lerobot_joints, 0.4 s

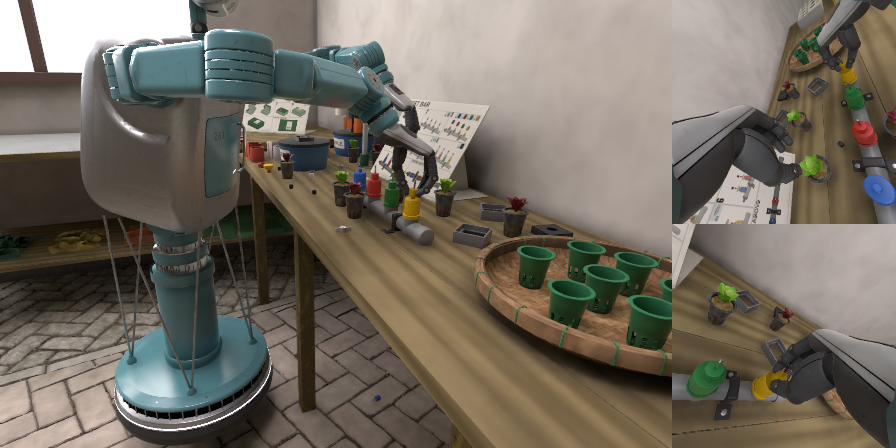R joints 107 36 -98 100 -126 69 -106, 626 -150 865, 3 -1 -100, 100 -2 3, 8, tips 16 37 123, 24 60 125, 6 61 124. L joints 116 37 -97 103 74 -61 46, 589 103 934, -1 0 -100, -90 43 1, 28, tips 15 -25 124, 24 -68 125, 6 -69 125. Torso joints 185. Base. Camera 585 -961 1078, -14 93 -34, 99 15 1
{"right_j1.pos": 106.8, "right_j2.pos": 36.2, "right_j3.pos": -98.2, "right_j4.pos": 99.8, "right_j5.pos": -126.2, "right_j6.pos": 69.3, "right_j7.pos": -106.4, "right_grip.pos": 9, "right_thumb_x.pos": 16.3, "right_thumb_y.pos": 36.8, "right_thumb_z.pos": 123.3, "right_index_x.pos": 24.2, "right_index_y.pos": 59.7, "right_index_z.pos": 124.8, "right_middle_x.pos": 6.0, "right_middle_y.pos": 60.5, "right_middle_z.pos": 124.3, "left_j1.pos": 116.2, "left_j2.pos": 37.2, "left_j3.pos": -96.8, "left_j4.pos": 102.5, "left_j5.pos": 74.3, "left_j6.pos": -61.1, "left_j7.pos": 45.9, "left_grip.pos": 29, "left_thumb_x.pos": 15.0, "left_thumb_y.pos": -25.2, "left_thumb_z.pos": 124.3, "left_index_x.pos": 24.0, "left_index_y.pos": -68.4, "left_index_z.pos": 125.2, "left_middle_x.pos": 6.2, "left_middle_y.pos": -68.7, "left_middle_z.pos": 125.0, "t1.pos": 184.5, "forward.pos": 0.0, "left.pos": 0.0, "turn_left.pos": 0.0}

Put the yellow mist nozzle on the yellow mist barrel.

{"right_j1.pos": 106.6, "right_j2.pos": 36.0, "right_j3.pos": -98.5, "right_j4.pos": 99.5, "right_j5.pos": -125.9, "right_j6.pos": 69.5, "right_j7.pos": -106.4, "right_grip.pos": 0, "right_thumb_x.pos": 16.3, "right_thumb_y.pos": 38.9, "right_thumb_z.pos": 122.2, "right_index_x.pos": 23.7, "right_index_y.pos": 58.7, "right_index_z.pos": 124.3, "right_middle_x.pos": 6.0, "right_middle_y.pos": 59.7, "right_middle_z.pos": 123.8, "left_j1.pos": 116.3, "left_j2.pos": 37.2, "left_j3.pos": -96.8, "left_j4.pos": 102.4, "left_j5.pos": 74.4, "left_j6.pos": -61.2, "left_j7.pos": 45.8, "left_grip.pos": 30, "left_thumb_x.pos": 15.1, "left_thumb_y.pos": -25.4, "left_thumb_z.pos": 124.1, "left_index_x.pos": 23.9, "left_index_y.pos": -69.0, "left_index_z.pos": 125.2, "left_middle_x.pos": 6.0, "left_middle_y.pos": -68.4, "left_middle_z.pos": 125.5, "t1.pos": 184.0, "forward.pos": 0.0, "left.pos": 0.1, "turn_left.pos": 0.0}
